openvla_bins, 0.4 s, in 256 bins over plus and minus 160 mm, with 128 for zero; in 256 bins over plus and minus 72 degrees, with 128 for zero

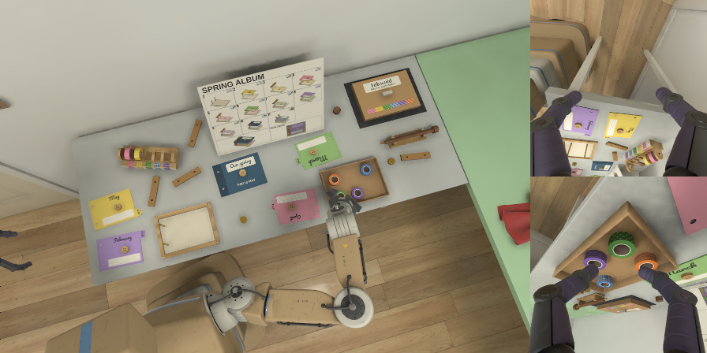R 275 70 1216, 25 -23 94, -86 -49 11, 50, tips 0 -33 146, 0 33 147. L -781 232 1107, 18 11 98, -54 -82 19, 94, tips 0 56 146, 0 -55 147. Base. Camera 1264, 1 -24 -97

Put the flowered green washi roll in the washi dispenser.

126 127 128 128 128 128 101 128 128 128 128 128 128 128 128 128 128 128 128 191 128 128 128 128 128 128 128 128 128
